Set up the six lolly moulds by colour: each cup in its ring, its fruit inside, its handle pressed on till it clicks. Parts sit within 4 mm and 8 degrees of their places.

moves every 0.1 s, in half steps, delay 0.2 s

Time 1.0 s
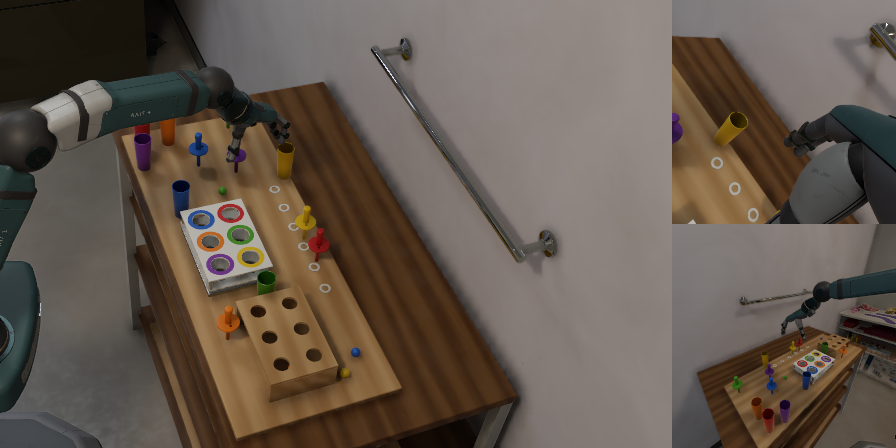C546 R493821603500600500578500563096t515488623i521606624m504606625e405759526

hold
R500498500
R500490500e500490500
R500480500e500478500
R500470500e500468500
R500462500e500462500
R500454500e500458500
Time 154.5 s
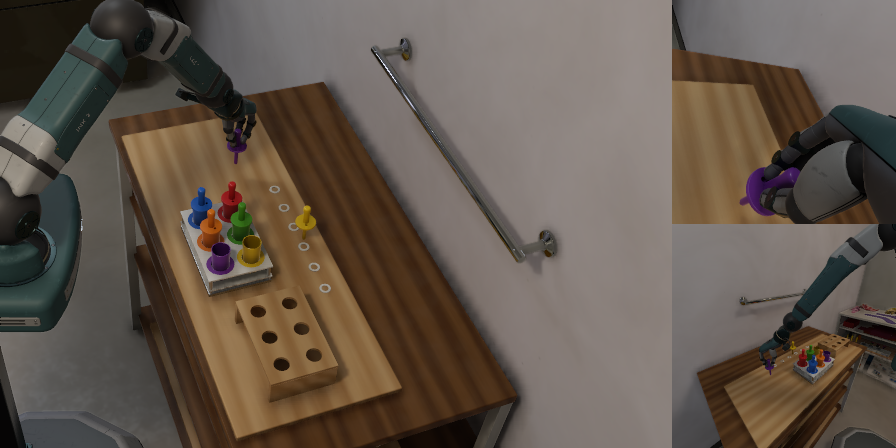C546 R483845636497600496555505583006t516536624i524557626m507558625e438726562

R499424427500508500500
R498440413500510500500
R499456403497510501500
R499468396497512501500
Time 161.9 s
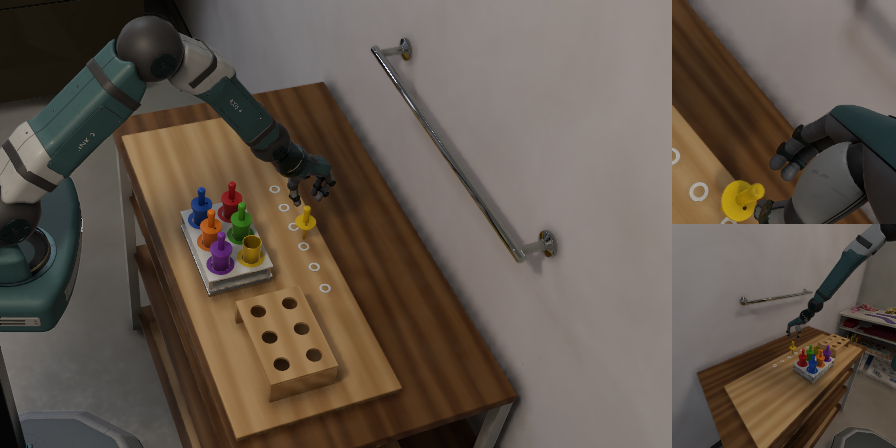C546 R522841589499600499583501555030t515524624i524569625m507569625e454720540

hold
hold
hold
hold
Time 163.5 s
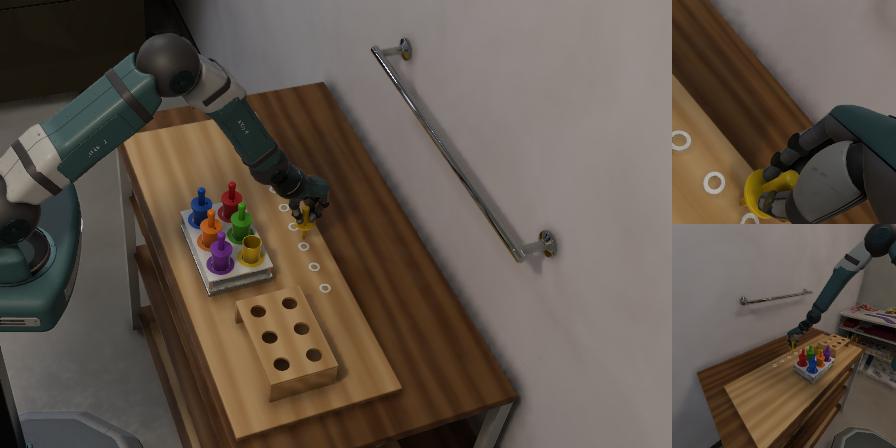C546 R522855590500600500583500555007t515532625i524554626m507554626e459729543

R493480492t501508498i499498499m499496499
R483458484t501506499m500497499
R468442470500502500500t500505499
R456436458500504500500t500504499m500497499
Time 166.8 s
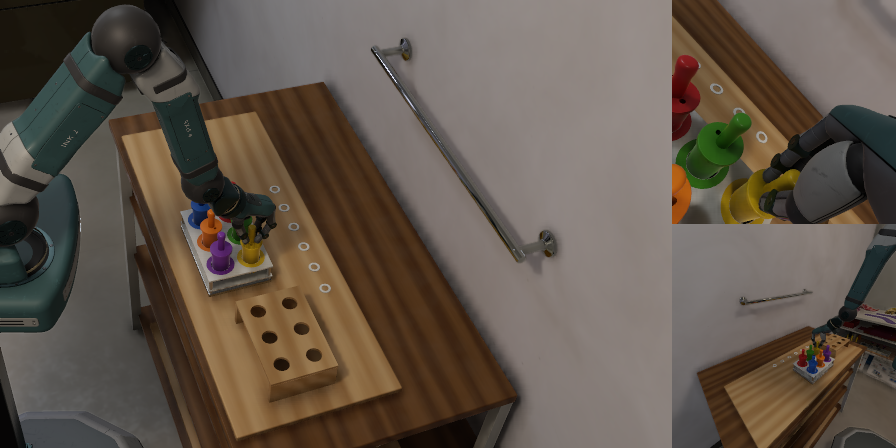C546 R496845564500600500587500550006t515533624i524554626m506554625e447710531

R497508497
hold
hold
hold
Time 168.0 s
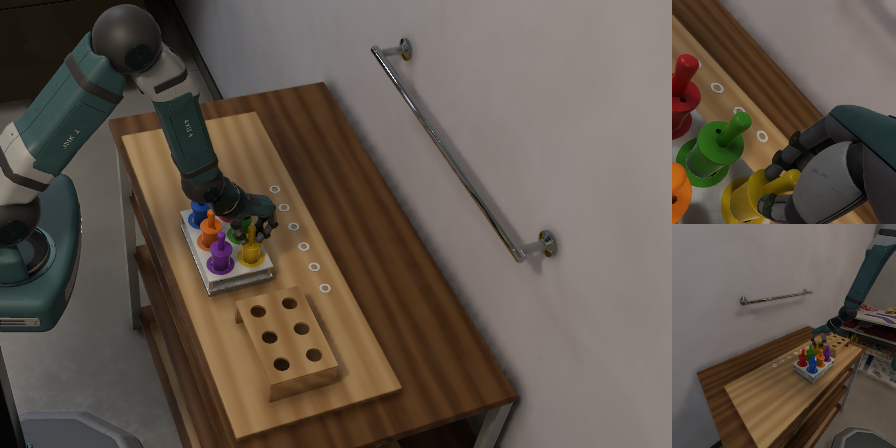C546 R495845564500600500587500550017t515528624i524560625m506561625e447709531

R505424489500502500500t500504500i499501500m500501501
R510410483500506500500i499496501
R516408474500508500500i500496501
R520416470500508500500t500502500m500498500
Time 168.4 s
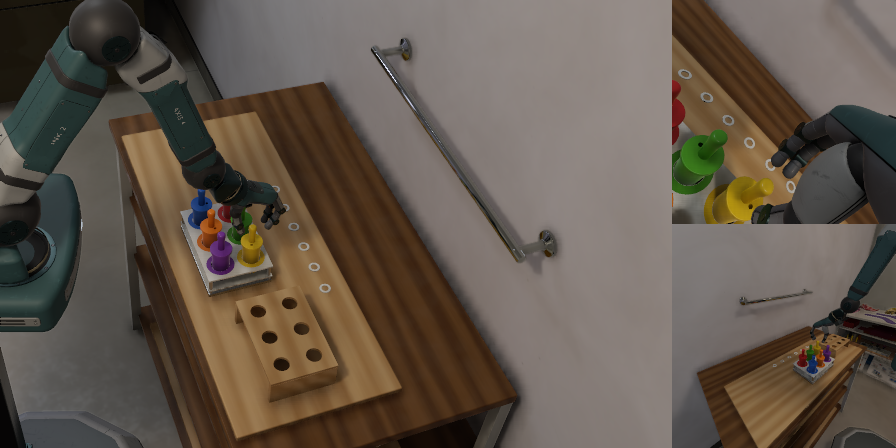C546 R496833562500600500587500549036t515521624i524573625m506572625e440703526

R520432470500508500500
R518450475500508500500
R511474485
hold
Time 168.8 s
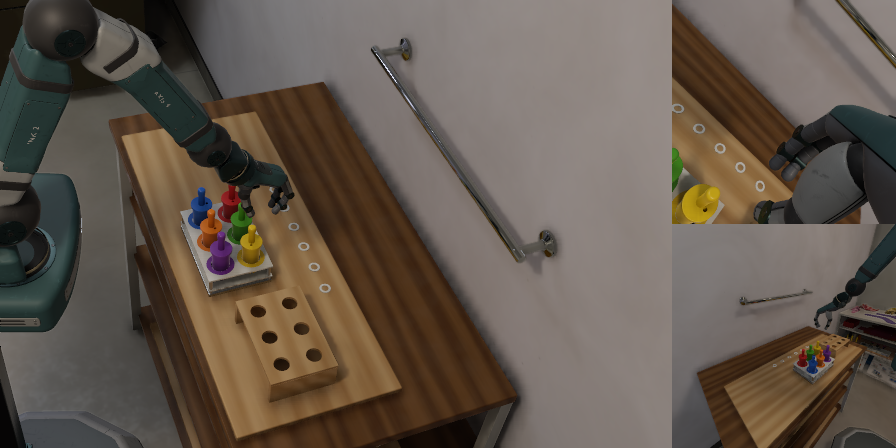C546 R500817556500600500590500543030t515524624i524569626m506569625e427695517

hold
hold
hold
hold
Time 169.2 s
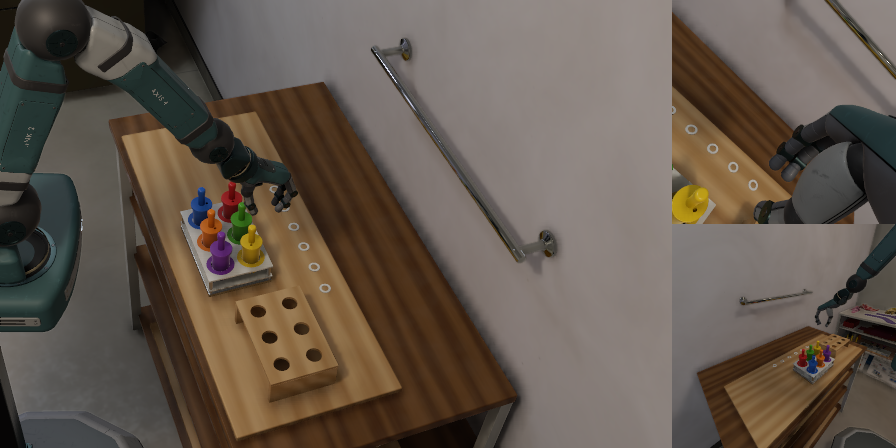C546 R501815555500600500591500542030t515524624i524569626m506569625e425694516

hold
hold
hold
hold
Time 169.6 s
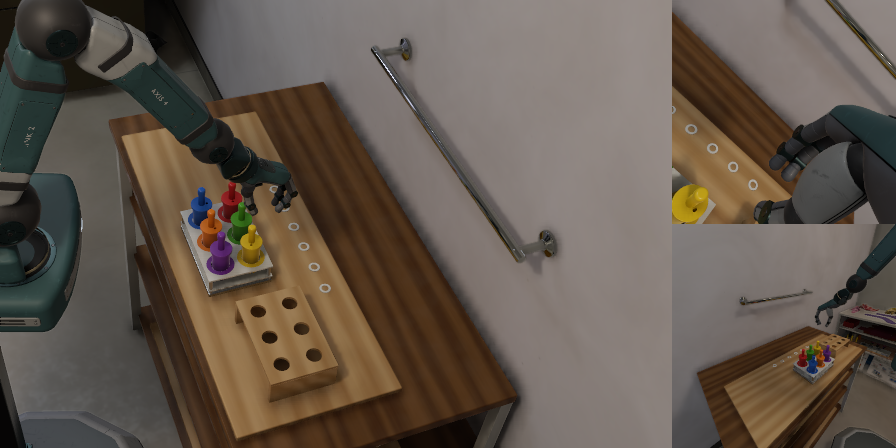C546 R501815555500600500591500542030t515524624i524569626m506569625e425694516

hold
hold
hold
hold
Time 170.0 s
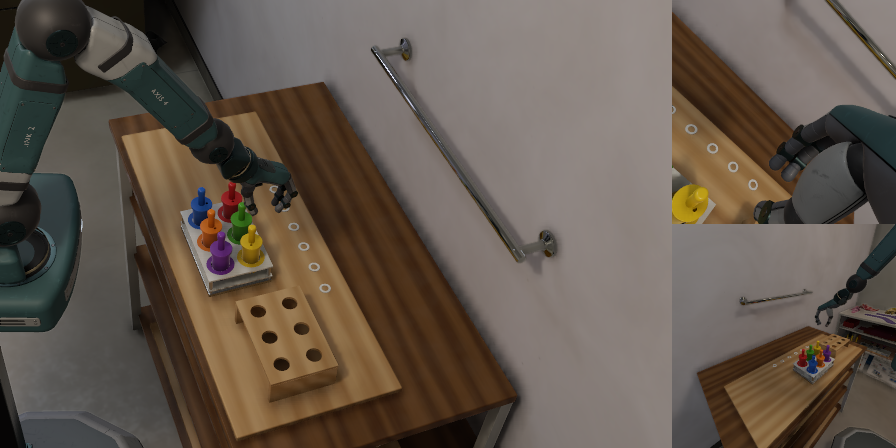C546 R501815555500600500591500542030t515524624i524569626m506569625e425694516

done
